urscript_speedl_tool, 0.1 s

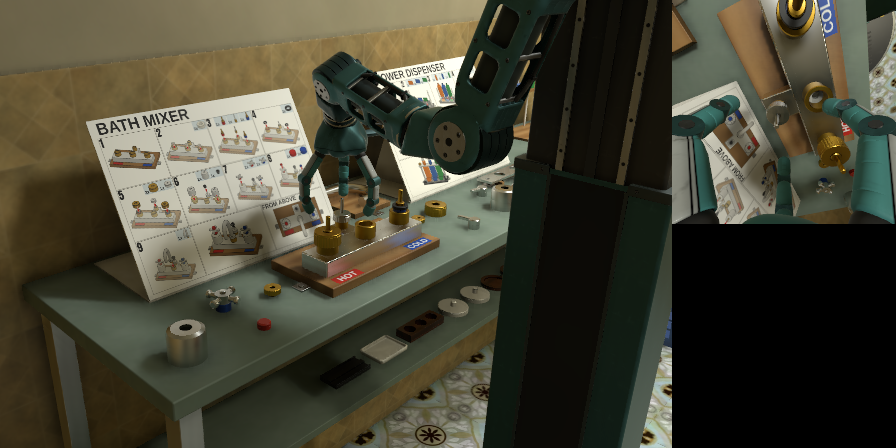R 12 423 1139, 0 100 0, -9 0 -100, 105, tips 0 -66 153, 51 29 153, -51 29 153. Base. Camera 526, 0 38 92, 100 -1 0

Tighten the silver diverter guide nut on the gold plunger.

speedl(in_tool([0.006, -0.032, 0.031, -0.03, 0.00, -0.70]), a=5)
rq_move(106)
set_thumb([0.000, 0.023, 0.000])
set_index([-0.029, -0.017, 0.000])
set_middle([0.029, -0.017, 0.000])
set_base([0.000, 0.000, 0.00])
